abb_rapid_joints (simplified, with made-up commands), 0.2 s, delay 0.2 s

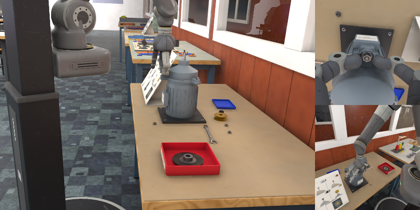R joints -7 22 -1 126 -9 38 -67, 482 50 206, 0 0 -100, 44 90 0, 18, tips 0 -22 158, 30 121 161, 0 19 161, -30 123 159. Torso joints 762. Base. Camera -317 -1035 488, 55 77 -31, 82 -57 4
MoveAbsJ [-7.3,21.7,-0.8,125.8,-9.0,37.7,-67.4], v10, fine, tool0;
g_MoveTo 17.6;
Set_thumb [0.0,-21.6,158.3];
Set_index [30.3,120.5,160.8];
Set_middle [0.0,19.3,160.6];
Set_ring [-30.3,122.6,158.8];
Set_torso [762.4];
Set_base [0.0,0.0,0.0];

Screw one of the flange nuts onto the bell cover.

g_MoveTo 6.8;
Set_thumb [0.0,-16.1,157.4];
Set_index [30.3,124.4,157.6];
Set_middle [0.0,13.6,159.6];
Set_ring [-30.3,124.4,157.2];
